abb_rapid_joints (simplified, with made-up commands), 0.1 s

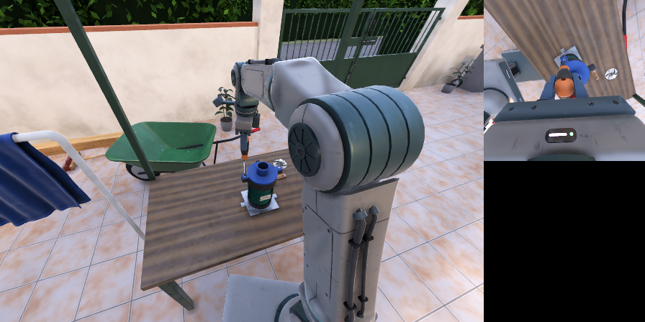R joints -36 15 -14 88 4 76 113, 501 210 382, 3 3 -100, 100 -2 3, 31. Torso joints 473. Base. Head 7 42. Camera 6 160 750, 73 9 -67, 12 -99 0
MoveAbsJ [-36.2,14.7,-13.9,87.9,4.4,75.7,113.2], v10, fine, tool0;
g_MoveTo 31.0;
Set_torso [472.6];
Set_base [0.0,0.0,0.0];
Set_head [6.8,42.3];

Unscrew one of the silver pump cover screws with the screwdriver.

MoveAbsJ [-32.3,14.8,-9.3,88.0,3.8,76.1,81.8], v200, fine, tool0;
g_MoveTo 21.8;
Set_head [6.7,42.3];
